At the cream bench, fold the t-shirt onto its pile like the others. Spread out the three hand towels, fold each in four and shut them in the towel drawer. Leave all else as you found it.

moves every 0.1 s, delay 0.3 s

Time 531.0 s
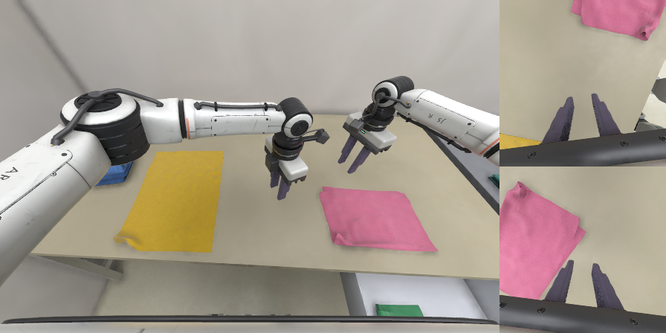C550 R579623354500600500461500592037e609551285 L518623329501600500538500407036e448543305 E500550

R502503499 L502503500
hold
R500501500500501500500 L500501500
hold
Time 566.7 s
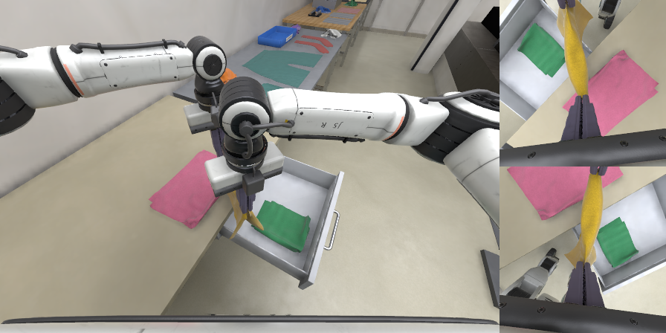C550 R500602305500600500589500546002e575543304 L480602345500600500411500454002e417529303 E500550

R536503512502490497500 L522503503502489498500
R537504513501489497500 L522504504502489497500e515501503
R536505515501489497500 L522505505502490497500e514500502
R534505516502490497500 L522505505502490497500
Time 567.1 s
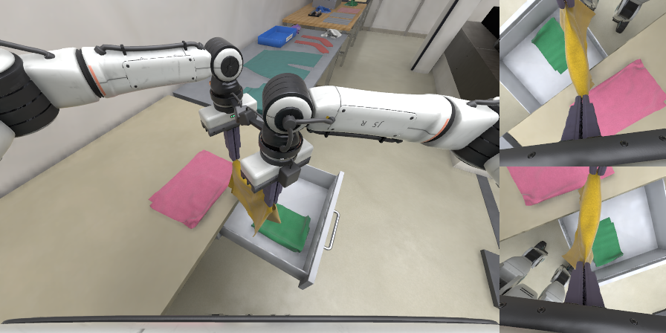C550 R514603310502600502582497557002e588542300 L488603346502600502418503443002e424530305 E500550

R533506517503490497500 L522506506503490497500
R532508518504491497500 L521507507504491497500
R532511519504492496500 L522510509504492496500
R532513521505492496500 L523514510505492496500
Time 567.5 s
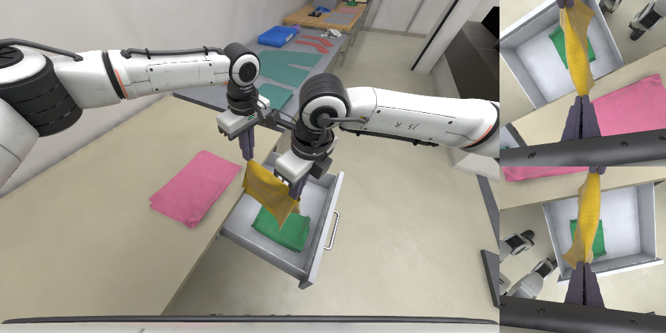C550 R531605318506600506570491571002e600542294 L499605349506600507430509429002e431531305 E500550

R530515522506492496500 L522516510505492496500
R528517521506492496500 L521517510505492496500
R524518521505492496500 L518518511505492496500e513507500
R520519519505492496500 L515518512506493496500
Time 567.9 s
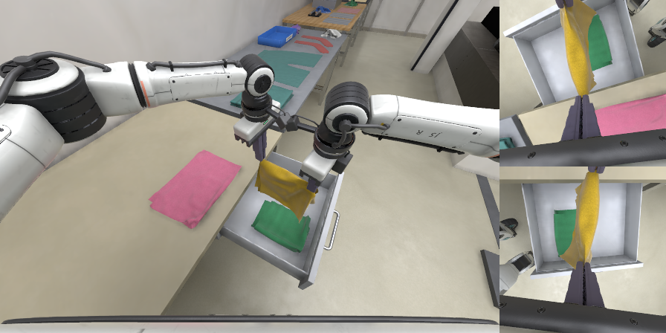C550 R545611327510598514560482578002e607544287 L509611353511598514441518422002e437535306 E500550

R516519518505494496500 L511519512506495496500
R513519516505497497500 L509520512505497497500
R511519515505498497500 L508520512505498497500
R510521514506498497500 L509521511505498497500
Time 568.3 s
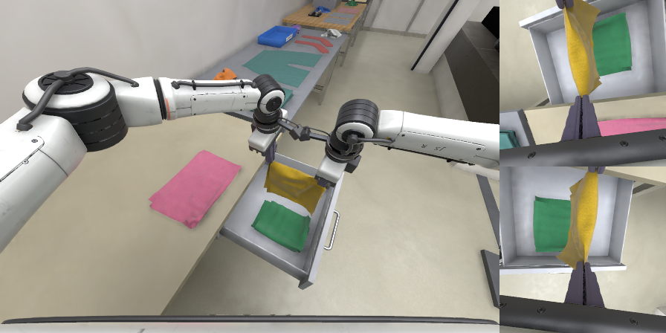C550 R554620335514596523549473583002e611546284 L516619358514596524450528418002e442539306 E500550

R508522513506498498500 L508522510505498497500
R508522512505499498500 L506522510505498497500
R506523510505498497500 L506523509505498497500
R505523508505498497500e496507501 L506522508505499497500
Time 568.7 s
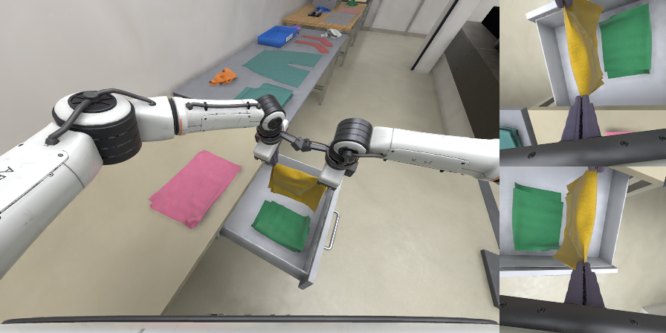C550 R559629342517593531546465582002e611550283 L520629363517594531454535418002e446546305 E500550

R503513505 L503514505
R501504501
R500500499 L500500500501500500500
hold
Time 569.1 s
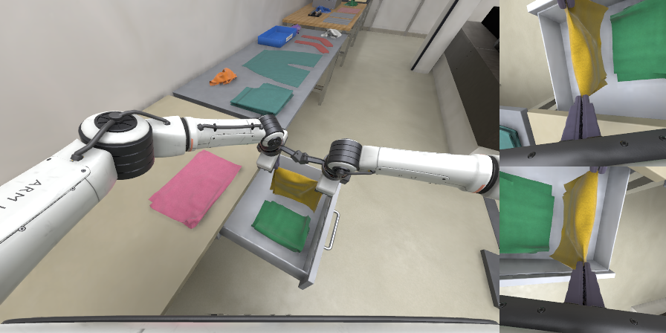C550 R561638345520591537543458580002e609553284 L522638366520591537457542420002e448552303 E500550

hold
hold
hold
hold
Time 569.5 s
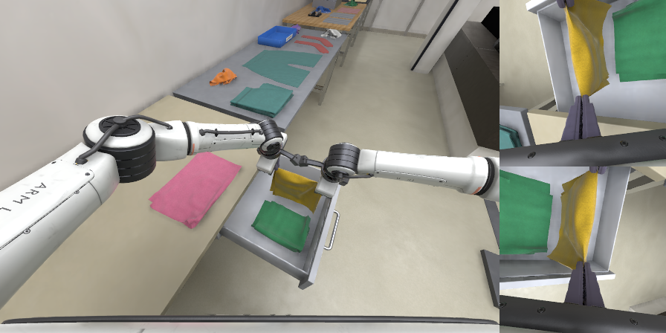C550 R561638345519591537543458580002e609553284 L522638366520590538457543420002e448552303 E500550

hold
hold
hold
hold
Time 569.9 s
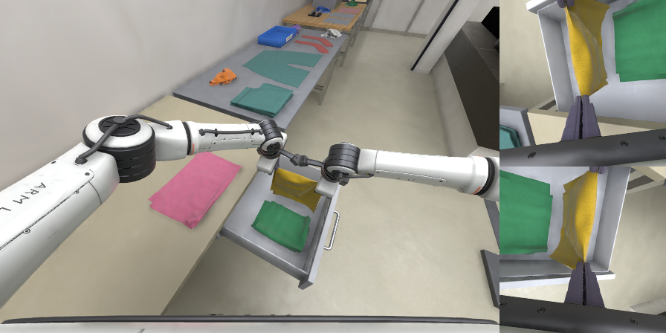C550 R561638345520591537543458580002e609553284 L522638366520590538457543420002e448552303 E500550

hold
hold
hold
hold
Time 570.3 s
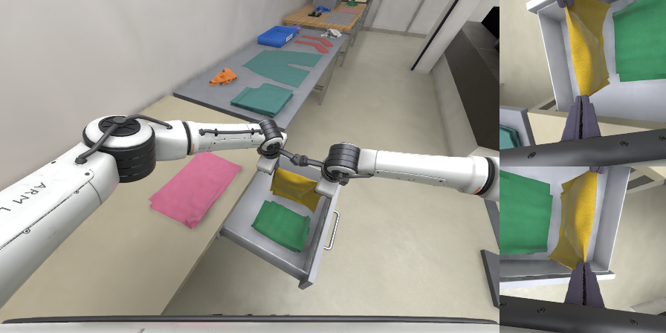C550 R561638345520591537543458580002e609553284 L522638366520590538457543420002e448552304 E500550

R505506508501500499500 L504505508
R509511516502500499500 L509511516501500499500
R508514515502500499500 L509513515502500499500
R505513510502500499500 L505513509502499499500
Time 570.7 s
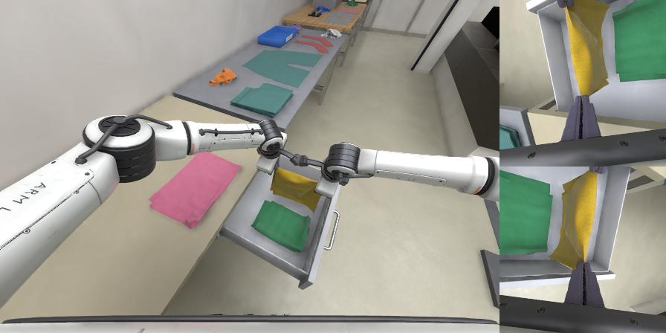C550 R561638346520591537543458580002e609554284 L522638367520590538457543420002e450553303 E500550

R501513503 L501513503
R498515497 L498515497
R496515493 L496516493
R494514489499499501500 L494514490500500501500e493502501
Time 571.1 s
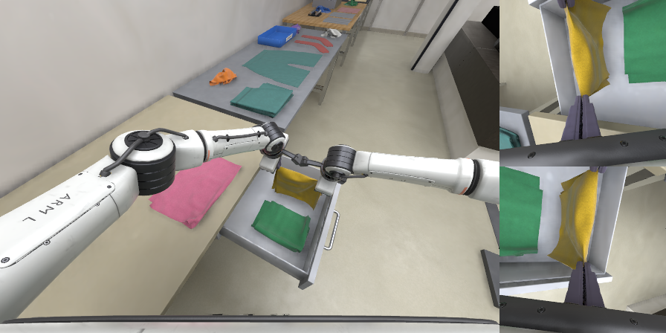C550 R564645351521590539542455579002e607557285 L525645372521589539459545421002e457558300 E500550

R492510487 L493510487499500501500e491498503
R492508485498500501500 L492507486498500501500
R491506483498500501500 L490505483497500501500
R490503481497500501500 L490504481497500501500
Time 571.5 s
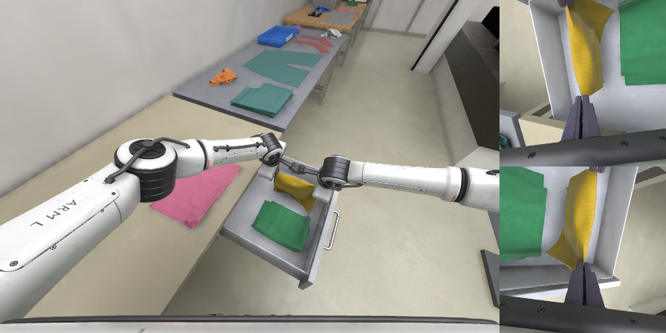C550 R562650348520590539542456579002e607560284 L523650368520590539458544421002e454560300 E500550

R490502480497500501500 L489503480497500502500
R489502479497500501500 L488502479497501502500
R489501478497500501500 L488501478497501501500
R488500478497500502500 L488500478497500501500
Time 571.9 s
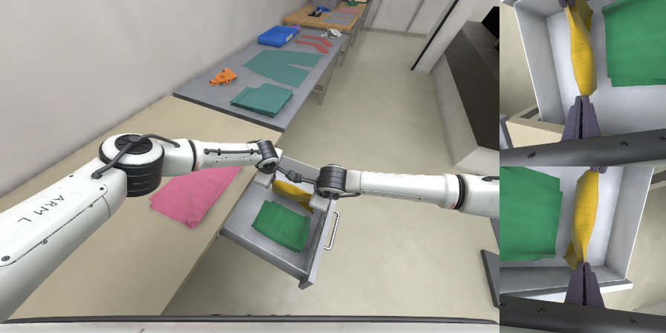C550 R558653339519592535543460581002e607561283 L518653360518592535457540419002e447558302 E500550

R488500478497500502500 L489500478497500502500e489492503
R488500478497500501500 L489500478497500502500
R488500478497500501500 L488500478497500502500
R488501479497500502500 L489500479497500502500
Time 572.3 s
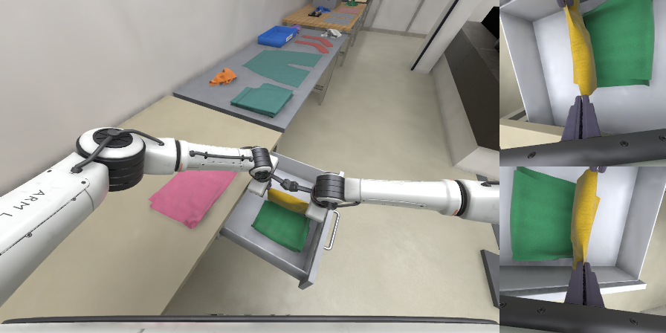C550 R553653329516594531544465583002e607562282 L513653350517593532456536418002e439556303 E500550

R490502481497500502500e498501501 L490501481497500502500
R491503483497500501500 L491504483497500501500
R491507485497500501500 L491508485497500501500
R492512486497500502500 L492512485497500502500
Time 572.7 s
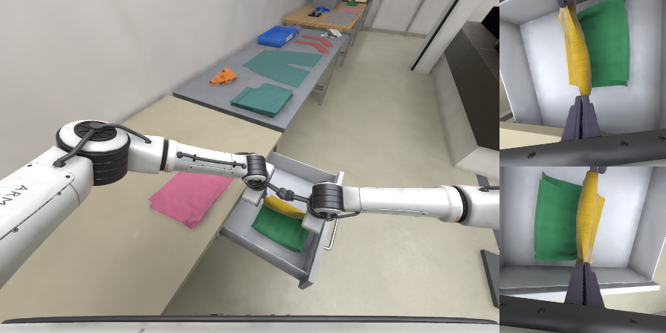C550 R548653320515595528544469584002e606564282 L509653341515595528455532416002e434554304 E500550

R493514487498500502500 L493514486497500502500
R494514488498500501500 L494515488497500502500
R495514490497500501500 L494514490497500501500
R495515491497500502500 L495514491497500501500
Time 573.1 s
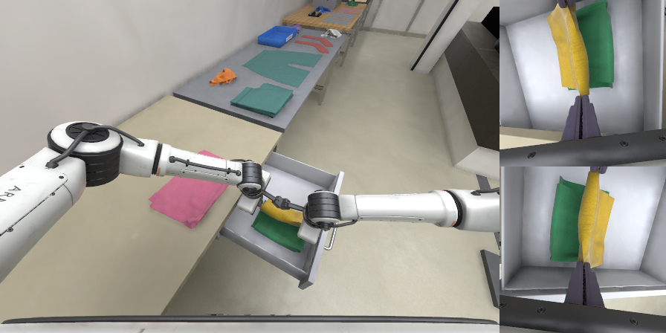C550 R544657314512596524545473585002e605567282 L505657335513596524455527415002e432556303 E500550

R495515492498500502500 L495515492497500501500
R496515492498500501500 L496515492498500501500
R496515493498500501500 L496515493498500501500e504506498
R497515494 L497515494
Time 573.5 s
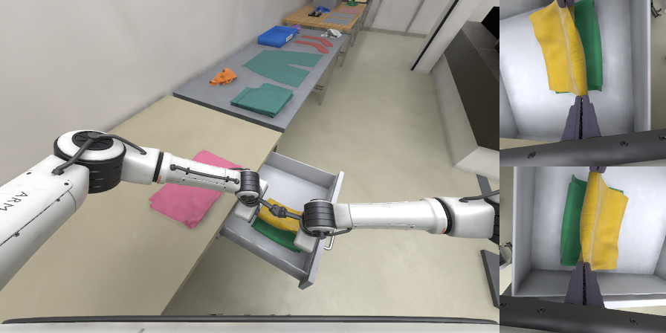C550 R542663309511597520546477586002e603570282 L502663330511597520454523414002e432560302 E500550

R497514494499500501500 L498514495499500501500
R498511496499500501500 L498511495499500501500
R499505498 L499505498
hold
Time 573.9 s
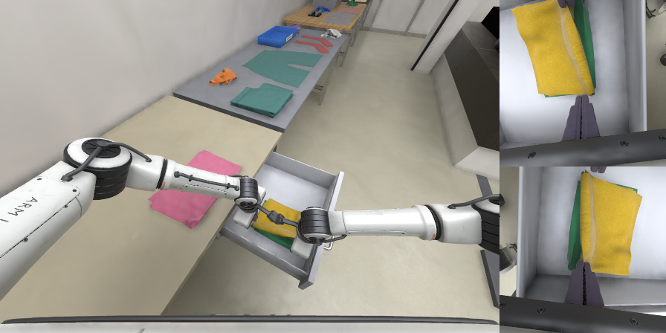C550 R540671306509598517546480586002e601574281 L501671327509598517454519413000e434563301 E500550

R500500500 L500500500
hold
hold
R499503498 L499497499
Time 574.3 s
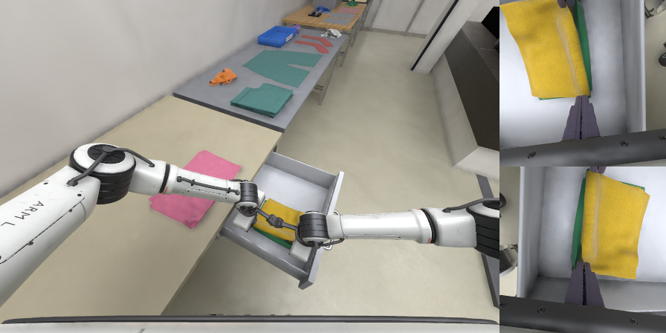C550 R540672305509598517546481587002e601574281 L500672326509598517454519413000e434564301 E500550

R497505495499500500500 L499495498499500500500
R496505494 L499495498499500501500
R497504494499500501510 L499497498499500501509
R498502494499500501509 L500497498
R498500495499500500520 L499497499500500500515
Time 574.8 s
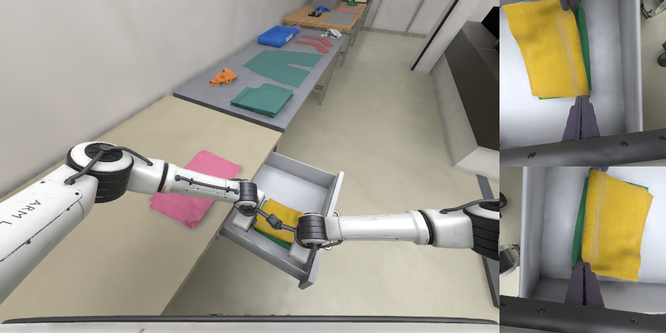C550 R539674304509598516546482587002e600576281 L500670325508598516454518413000e433563301 E500550

R497500495 L499496499
R497500495500500500517 L499496499500500500508
R498499495 L500495500
R498498495499500501500 L500493499499500501506
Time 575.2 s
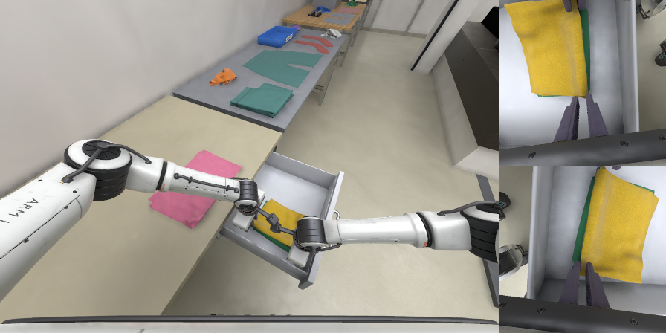C550 R538674301508598515546483587028e600576280 L500669325508598516454518413022e432562301 E500550

R497495495 L499491498498500501500
R497492495498500501505 L499488498498500501504
R498489497498500501500 L499486498498500501500
R499485499498500501500 L499484498497500501503
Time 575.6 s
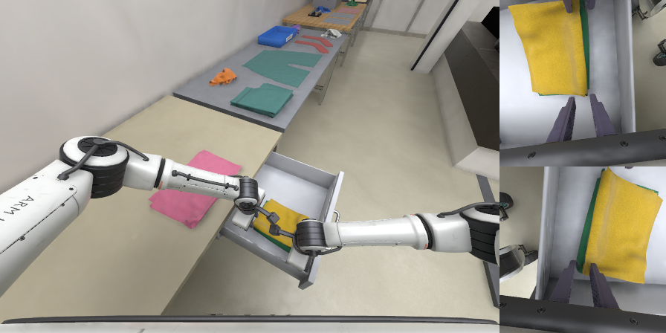C550 R537673299507599514546484587029e600576280 L499666324507599514453516413029e432560302 E500550

R500478501497500501500 L499480497497500501500
R501471503497500501505 L498476497498500502503
R502467503497500501500 L498474498498500502500e498482504
R502465503497500501500 L499473498497500501500e497481503
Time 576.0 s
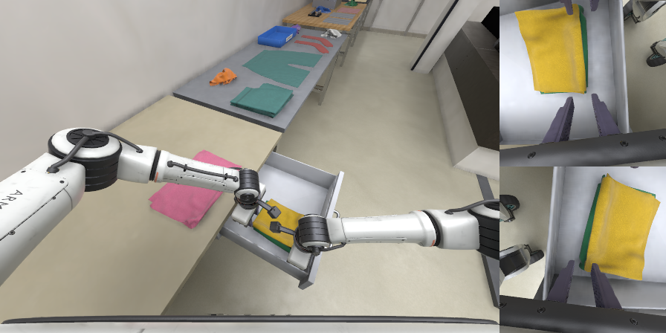C550 R536666298506599511547488588034e602573280 L499659323506599511453512412036e430556303 E500550

R502463502497500501500 L499471498497500501500
R501462502497500502500 L499469498497500502500
R501460503497500502500 L500468499497500502500
R501461502497500501500e506479504 L500469499497500501500
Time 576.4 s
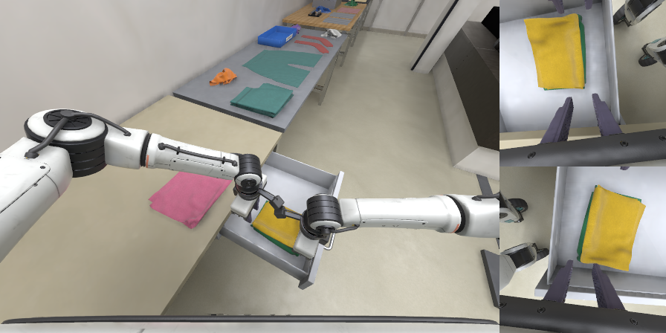C550 R537650300504600507547492588039e606565282 L498646322504600507453508412039e428548305 E500550

R500476501 L500481500498500501500
R500493500
L500500500
hold
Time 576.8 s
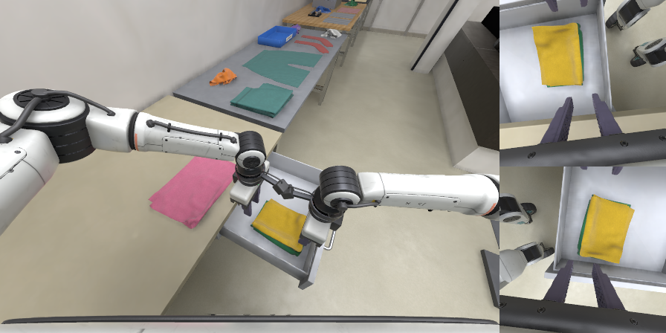C550 R537635301502600503547496588039e609557283 L498634322502600504453504412039e428542305 E500550

R497499502 L497499502
R483494510500500501500 L484495510499500499500
R469490519500500501503 L469491518498500498503
R463489522499500501500 L462491522497500497500e467493493
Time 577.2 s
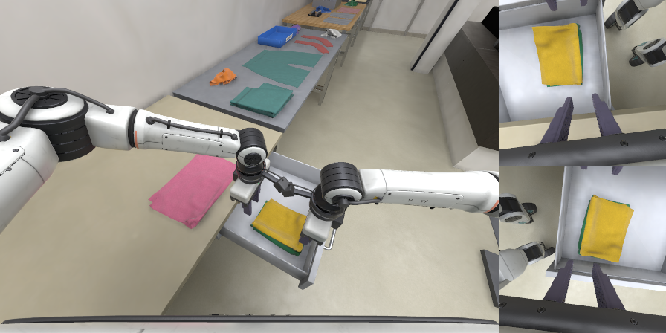C550 R537635301502600503547496588039e609558283 L498634322501600503453504412039e427542305 E500550

R462490522 L463492521497500498500
R464491521500500501500 L465493521498500498500
R465492520500500502500 L465494520498500498500
R466494520 L465496520498500498500
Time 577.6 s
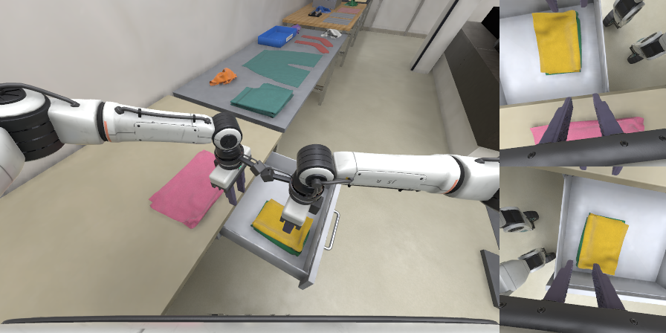C550 R522631310500600502547498588042e595558293 L483630331505600500453502412042e414539302 E500550

R467497520500500501500 L467498519498500498500
R468499520500500501500 L468499518498500498500
R469499519 L469500517498500498500e488500494
R469501518501500502500 L470502517498500498500
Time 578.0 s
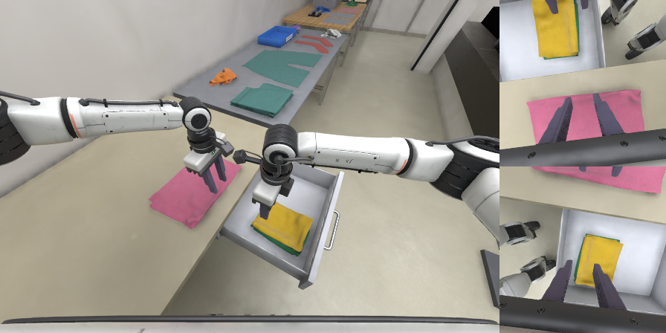C550 R507628318499600501547500588042e580558300 L467628340509600496453501412042e404540299 E500550

R470503518 L470503517499500498500
R471504517 L471504516499500497500
R471505517 L471506516499500497500
R471507517501500501500 L472508516499500497500
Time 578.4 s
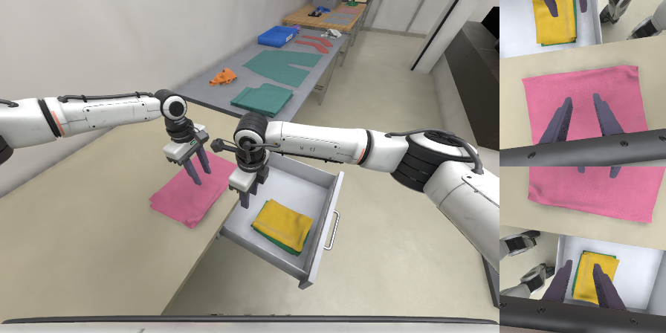C550 R491629328497600501547500588042e566558303 L452629348513599493453500412042e399541296 E500550

R473509517 L473509515498500498500
R474511516501500501500 L473510515498500498500
R474512516 L475512515499500497500
R474513515 L476513514499500497500
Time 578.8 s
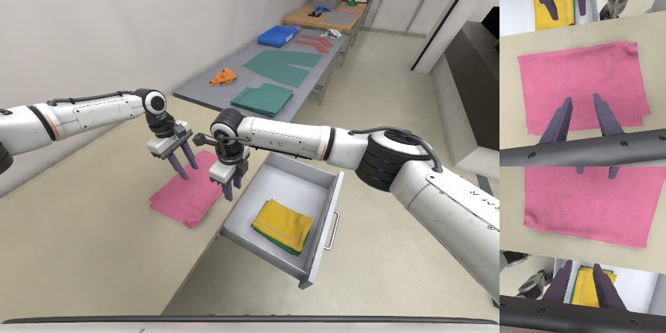C550 R480632334497600501547501588042e551558303 L441632354517598491453500412042e399545295 E500550

R477513514502500501500 L477513513499500498500
R487508509 L487508508
R496503503 L496503503
hold
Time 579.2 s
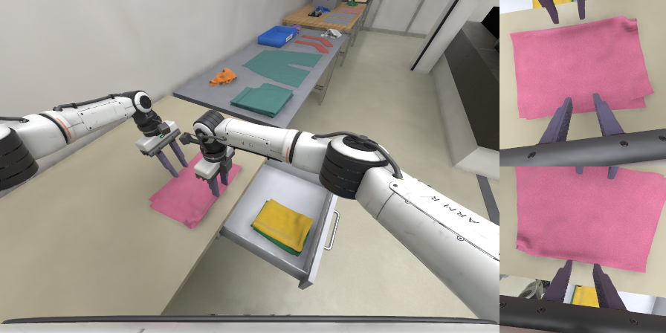C550 R468638341496600502547500588042e534559299 L429638361522597488453500412042e404551297 E500550

hold
R501505501500501500500 L498505500
R501510500 L497510500
R500511500 L498510500
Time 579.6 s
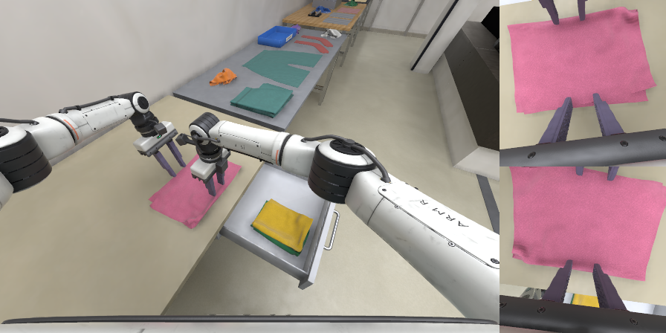C550 R468638341495600503547500588042e533559299 L429638361521597488453500412042e405552297 E500550

R499509500 L499508501500501500500
R500507500 L500506501
R501506500 L501506500
R500504500 L500505500
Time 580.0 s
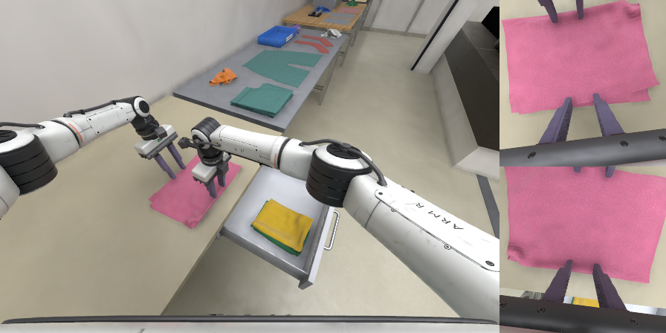C550 R468642341495600503548500588042e532561298 L428642361521597488452500412042e407554298 E500550

R499503500 L500503501
L500502500
hold
hold
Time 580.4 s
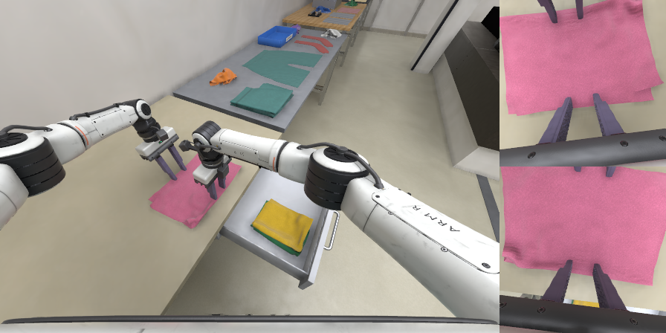C550 R468644342495600503548500588042e531562297 L428644362521597488452500412042e408555298 E500550

R500501500500500500492 L500502500500500500491
R501501500500500500490 L501502499500500500490
R501501500500500500490 L501502499500500500490
R502501500500500500490 L502502499
R502501500500500500490 L502502499500500500490
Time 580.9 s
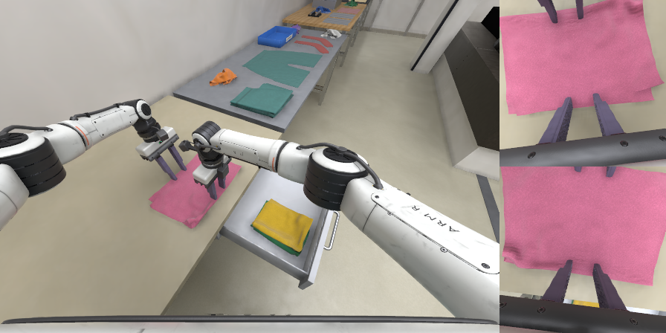C550 R468644341495600503548500588034e531562297 L428644361521597489452500412042e408555298 E500550

R502501499500501500490 L502502499500500500490
L501502499499500500490
R502501500500500500493 L501502498499500500490
L501502498500500500493e498497500
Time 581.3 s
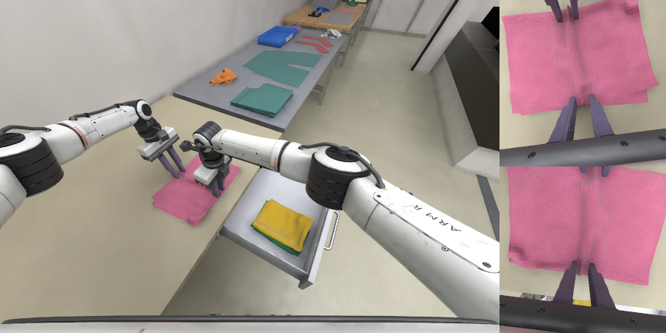C550 R468644341495600503548500588015e533562298 L429644361521597489452500412023e407555298 E500550

R501502499 L501502499500500500494
R501502499 L500502499
R502501499
L500502499500500500495
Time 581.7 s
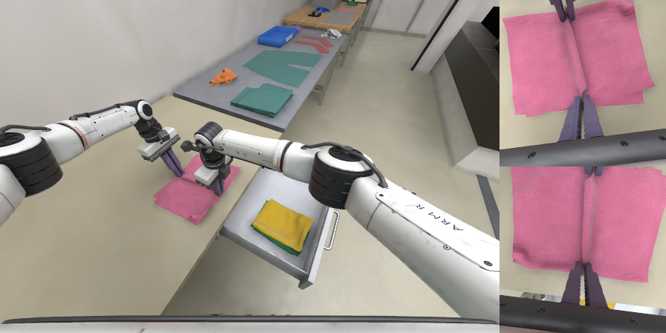C550 R469644341495600503548500588008e534562298 L429644361521597489452500412005e407554298 E500550

hold
hold
hold
R501494500 L500495499500499501500
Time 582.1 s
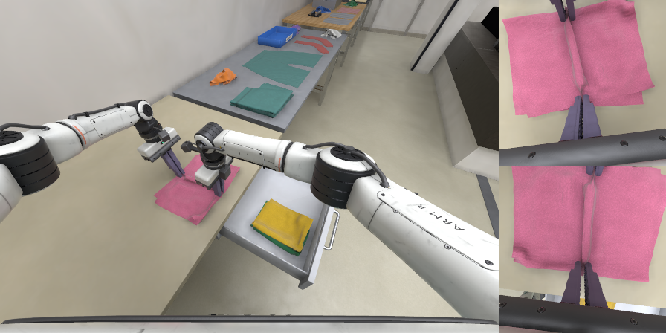C550 R469644341495600503548500588008e534562298 L430644361521597489452500412003e407554298 E500550

R501487500499499500500 L500487499500499502500
R500482500499498500500 L500481500501499502500
R500480500 L500479500501499502500
R500479500500499499500 L500478500501499503500
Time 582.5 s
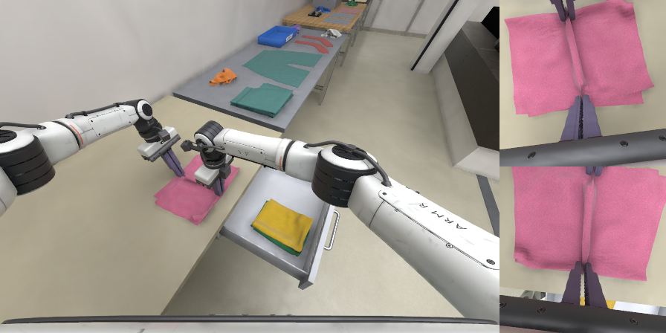C550 R470641340495600503548500588007e535561299 L430641360520597489453500412003e405552297 E500550

R500477499 L500477499501499503500
R501472499 L501472499502499504500e490479497
R502468500499500499500 L501468499503499505500
R502465499499500498500 L502465499502500505500
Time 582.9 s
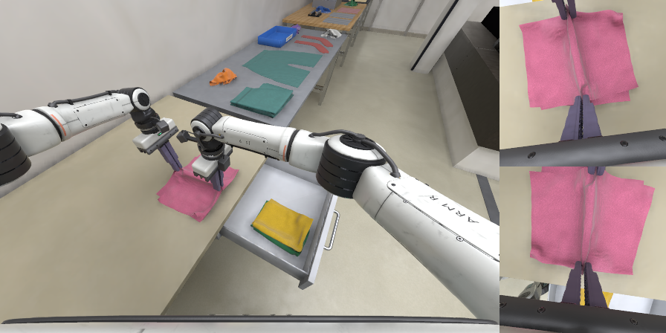C550 R470630340496600502546500589007e537556301 L430630360515599492454500411003e400546296 E500550

R501463498 L501465499502500505500
R502464498499500499500 L502466498502500505500
R503467498499500498500 L503468498502500505500
R503473499499500498500 L504474498502500505500e500482499
